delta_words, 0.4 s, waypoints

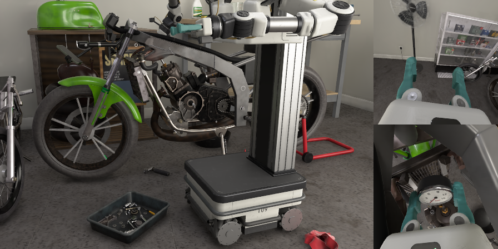R -184 140 2007, -63 78 4, -11 -14 98, 65. L -26 33 1043, -96 7 -25, -24 12 96, 72. Camera 910, 0 29 96, 100 -1 0

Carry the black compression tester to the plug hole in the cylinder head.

R up 1 tipaway 0 open 7 L near 1 tipaway 0
